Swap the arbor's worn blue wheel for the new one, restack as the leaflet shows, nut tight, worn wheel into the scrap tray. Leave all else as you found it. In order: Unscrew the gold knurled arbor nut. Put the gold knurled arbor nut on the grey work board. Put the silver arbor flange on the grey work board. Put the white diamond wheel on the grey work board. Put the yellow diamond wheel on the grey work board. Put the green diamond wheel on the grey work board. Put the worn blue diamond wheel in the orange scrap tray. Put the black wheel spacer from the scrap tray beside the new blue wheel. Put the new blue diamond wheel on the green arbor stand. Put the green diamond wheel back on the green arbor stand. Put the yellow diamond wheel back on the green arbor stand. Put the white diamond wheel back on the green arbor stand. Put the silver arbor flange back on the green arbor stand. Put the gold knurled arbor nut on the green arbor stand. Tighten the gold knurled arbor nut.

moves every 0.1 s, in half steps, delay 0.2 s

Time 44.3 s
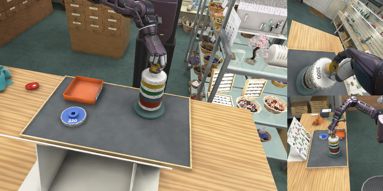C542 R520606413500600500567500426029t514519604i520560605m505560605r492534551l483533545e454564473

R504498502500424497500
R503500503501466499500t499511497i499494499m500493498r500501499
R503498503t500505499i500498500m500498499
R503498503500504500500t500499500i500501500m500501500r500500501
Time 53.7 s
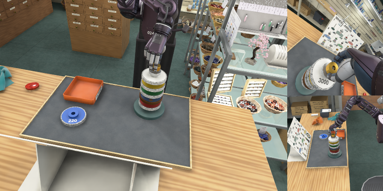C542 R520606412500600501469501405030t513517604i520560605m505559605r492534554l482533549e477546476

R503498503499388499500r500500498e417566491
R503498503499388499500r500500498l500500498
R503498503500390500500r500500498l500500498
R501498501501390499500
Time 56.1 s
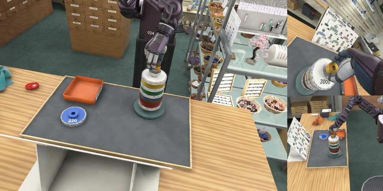C542 R521606412500600500443500418034t513516604i520562605m505562605r492534555l482533550e483545476

R501500501i500498500m500495500
Rt500505499m500499499
R503500503500492500500t500512498i500497499m500497498r500500498l500500498
R503500503501454499500t501516497i499495499m500496498
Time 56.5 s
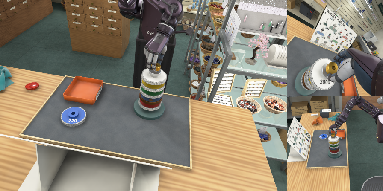C542 R520606412500600500442500418032t513515605i520560605m505559606r492534555l483533550e484545475

R501500501501412499500t500514497m500495498r500500497
R500498503500390500500i499493498m500493498l501500498e396526507
R500498503499384499500t501514497i499492498m500492498r500500498
R501498501499386499500r500500498l501500498
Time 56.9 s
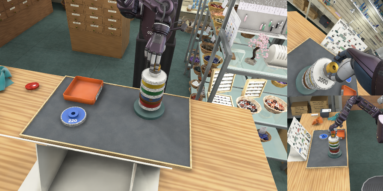C542 R520606413500600501480501402029t513518604i520560605m505560605r492534553l482533548e475546476

R501498501499388499500r500500498l500500498
R501498501500390500500r500500498l500500498e454580476
R500498500500388500500
R503498500501388499500t500514497r499500498l500501498
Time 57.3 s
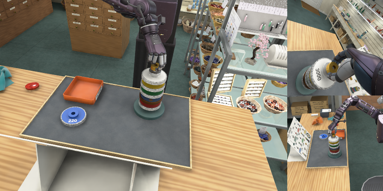C542 R520606413499600500565501424029t513518604i520560605m505560605r492533550l483533545e454562473

R501500501501388499500
R503500503500420497500e541536465
R503500503500464497500r500501499l500501499
hold
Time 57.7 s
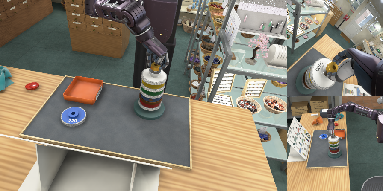C542 R520606412500600500598500482029t513518604i520560605m505560605r492533549l482534544e457574467

hold
hold
R501494501r500501499l500501500
R501490501
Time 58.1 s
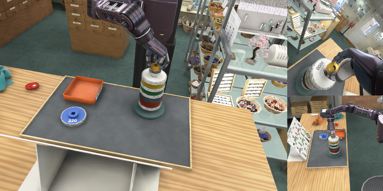C542 R520606413501600500600499490029t513518604i520560605m505560605r492534548l482534543e460575465

R503488500
R503488503
R503488503e503480506
R503488503
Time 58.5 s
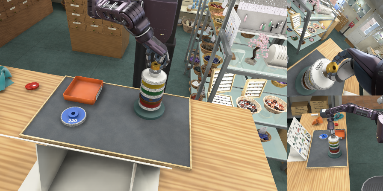C542 R520604412501600500600499490029t513518604i520560605m505560605r492535547l482535543e460575465

hold
hold
R501498501
hold
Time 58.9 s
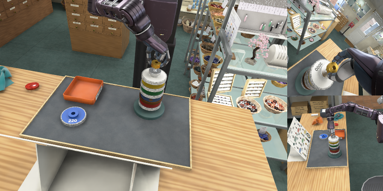C542 R520603413501600500600499490029t513518604i520559605m505560605r492535547l482535543e461572466

R503496503
R501484501
R496468498
R479464492499506501500
R463470485499516501500
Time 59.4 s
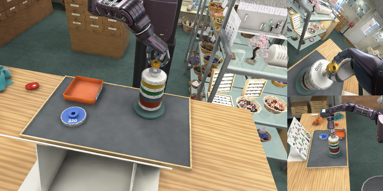C542 R520601412501600500600499490029t513518604i520559605m505560605r492535547l482535543e461572466

R449492479500522500500
R443522476500522500500
R446550476501526501500e464516514
R453568481501532501500
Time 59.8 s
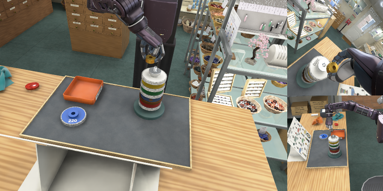C542 R511597408500600500598499479029t513518604i520559605m505560605r492535547l482535543e458571468

R456582484500536500500
R456594484499536501500
R461596484499536501500
R465600485500536500500t502514497r500501500e471532513
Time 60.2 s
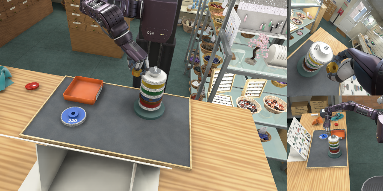C542 R502610404500600501592500460029t513518604i520559605m505560605r492535547l482535543e451575470

R474604489500526500500e480538507
R479606492e490548498
R489608497e496556496
R494608500e502556493
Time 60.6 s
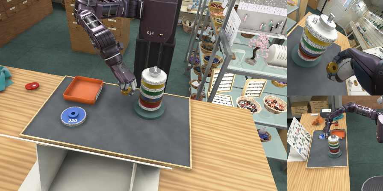C542 R494632401500600501579500439029t513518604i520559605m505560605r492536547l482535543e445583472

R500590500
R501566501
R503540503
R503524503
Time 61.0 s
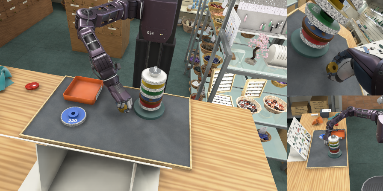C542 R492655400500600501579500439029t513518604i520559605m505560605r492536547l482535543e445596470

R501510501
hold
hold
Rt501512498i499494499m500493498
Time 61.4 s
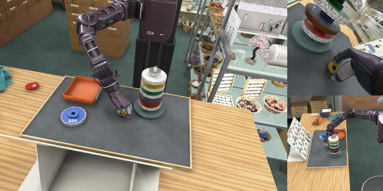C542 R492660400500600500579500439029t513518604i520559605m505560605r492536547l482535543e445599470

Rt500505499i500497500m500497499
Rt500499500i500501500m500501500
Rt500497500i500503500m500503500
Rt500496500i500505500m500505500
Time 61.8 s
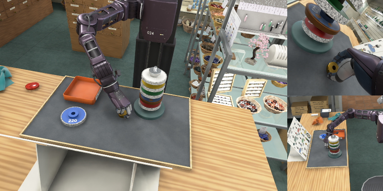C542 R492660400500600500579500439030t513518605i520560605m505560605r492536547l482535543e445599470

Rt500495500i500506500m500506500r500500501l500498502
Rt500497500i500504500m500504500r500498505l500499502
R504500502r500499504l500498505
R504498502t500498500i500503500m500503500l500500503
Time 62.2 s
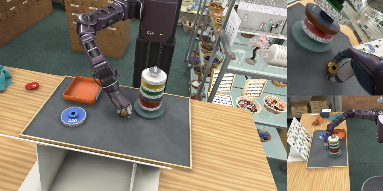C542 R491660400500600500579500439040t513513605i520565605m505566605r492536548l482534544e445598470

R503484503r500500502l500500502
R501466501l500500501
R501446501r500500502l500500501
R503434500l500500501
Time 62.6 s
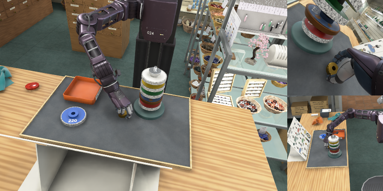C542 R492659400500600500579500439045t513511605i520568605m505568605r492535552l481534547e445598470

R506428500r500500502l501500501e497458506
R508428503500500500500t500496500i500503500m500503500r500499502l501499502e500456503
R511428503t500493500i500506500m500506500
R515428502
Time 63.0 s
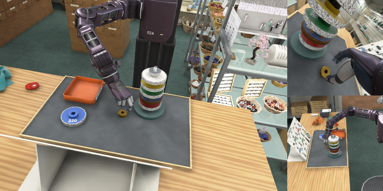C542 R492645400500600500579500439046t513510605i520569605m505569605r492535554l482533549e444589471

R525418501
R537406502
R547398504e527446494
R552398504e536440495
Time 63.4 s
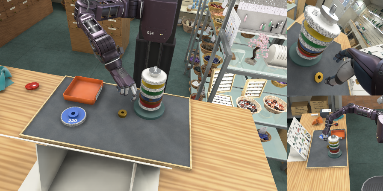C542 R495631400500600500579500439058t513504605i520574605m505575605r492534555l482533550e445583471

R555400507
R560406513
R566438532
R572474553
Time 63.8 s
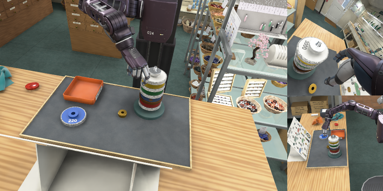C542 R505610401500600500579500439059t513504605i520575605m505575605r492534555l482533550e452571470

R559502557e496472514
R540514545
R521514527
hold
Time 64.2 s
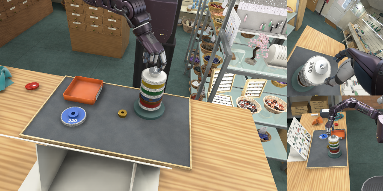C542 R519603411500600500579500439059t513504605i520575605m505575605r492534555l482533550e455563472

hold
hold
hold
hold
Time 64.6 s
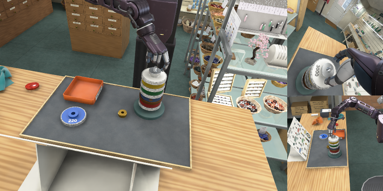C542 R520604413500600500579500439059t513504605i520575605m505575605r492534555l482533550e454563473

hold
R504510502
R504520502t500501500i500499500
R504524502t500506500i500497500m500497500l500500499
R504524502t500501500i500499500m500499500l500501500
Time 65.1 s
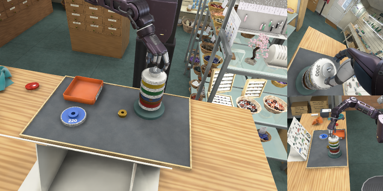C542 R520606413500600500579500439059t513504605i520575605m505575605r492534555l482533550e454563473

R503520503t500506500i500497500m500497500
R503516503t499500500i500499500m500499500
hold
R503502500i500501500l500499500
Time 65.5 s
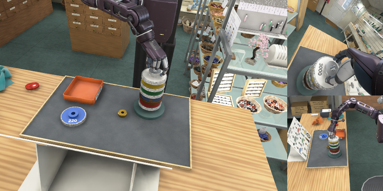C542 R520610413500600500579500439052t513508605i520572605m505573605r492534555l482533550e454566472

hold
R503500503t500504500i500495500m500495500
hold
Rt500504500i500495500m500495500
Rt500504500i500495500m500495500
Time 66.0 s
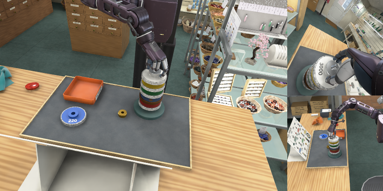C542 R521611413500600500579500439051t512508605i520571605m505571605r492534555l482532550e454566472

Rt500504500i500495500m500495500
Rt500500499i500499500m500499500
Rt501506499i499498500m500498499
Rt501512498i499496499m500495498r500500498l501500498
Rt501514498i499494499m500493498
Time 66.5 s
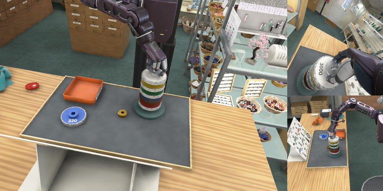C542 R521611413500600500579500439043t512510605i520565605m505566606r492534555l482532550e453566472

Rt501513499r500500497
Rt501514498i500492499m500492498l501500498
Rr500500498
Rr500500498l500500498
Rr500500498l500500498
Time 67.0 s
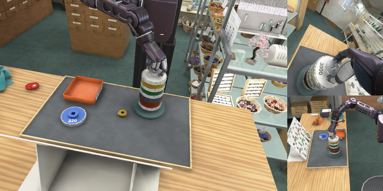C542 R520611413500600500579500439041t513512604i520566605m505566605r492534553l483532548e453566472

R504494502
R504490502r500500498l500500498
R503472503
R501450501
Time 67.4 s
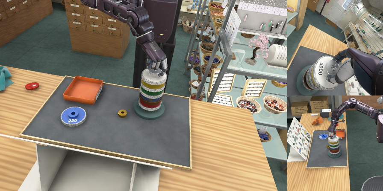C542 R521611413500600500579500439041t513512604i521565605m505566605r492533550l483533545e454566472

R493438498m500493499r499501499l500501499e507474510
R482440492
R463462485
R439494474
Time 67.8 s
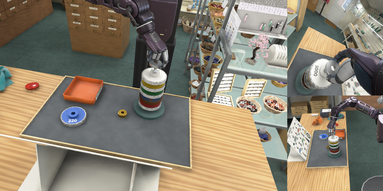C542 R519601412500600500579500439041t513512604i521565605m505566605r492534549l482533544e454563473

R432528470r500501499l500501499
R439554474
R449572479
R453584481e474544502
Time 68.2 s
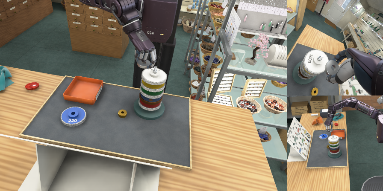C542 R505604406500600500579500439041t513512604i521565605m505566605r491535548l482534543e450568473

R456594481e480548496
R461596484e483550496
R467600487
R475604490
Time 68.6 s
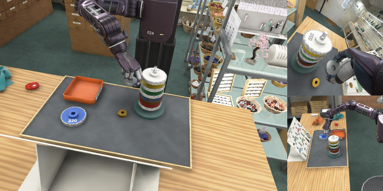C542 R497620402500600501579500439041t513512604i521565605m505566605r491535547l482534543e446575473

R488604495
R496606498e499554496
R499594501e502546496
R501572501e503536497
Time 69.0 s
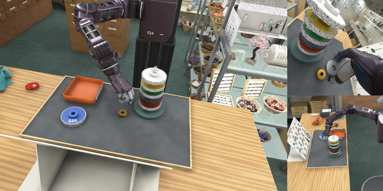C542 R492642400500600501579500439041t513512604i521565605m505566605r491535547l482534543e444588472

R501546501
R504526502
R503512503
R501504501
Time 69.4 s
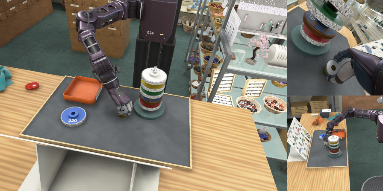C542 R491656400500600500579500439041t513512604i521565605m505566605r491535547l482534543e445596471

R501500501
hold
hold
Rt500507499i499496499m500496499
Rt500499500i500499500m500499500
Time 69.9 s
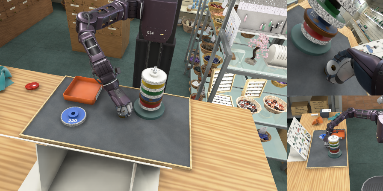C542 R492657400500600500579500439041t513512604i521565605m505566605r491535547l482534543e445597471

Rt500498500i500502500m500502500
Rt500497500i500505500m500505500
Rt500495500i500507500m500507500r500500501l500500501
Rt500496500l500499504
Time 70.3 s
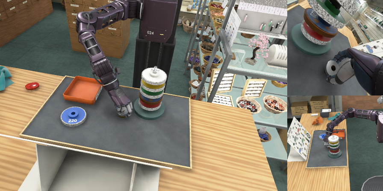C542 R492657400500600500579500439046t512509604i521567605m505568605r491535547l482534543e445597471

Rt500498500r500499505
Ri499501500r500499504
R501492501t500498500i499503500m500502500l501499503
R501478501r500500502
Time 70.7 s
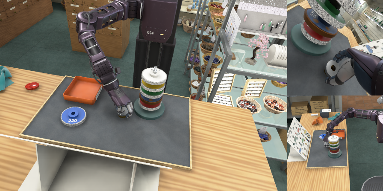C542 R492657400500600500579500439054t512506604i521572605m505573605r492534550l482533546e445597471

R500458500i500502500l501499502
R496440498r500500502
R492436497r500500502l500500501
R492450497
